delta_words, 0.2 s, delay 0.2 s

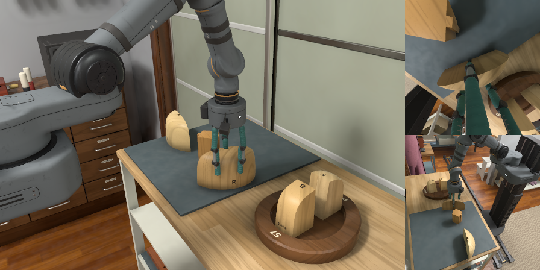R 46 532 877, 0 100 0, 81 0 58, 58. Base. Camera 612, -2 44 90, 100 5 0

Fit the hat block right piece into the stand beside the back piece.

R right 7 up 47 near 3 cw 24 close 39 B500500500
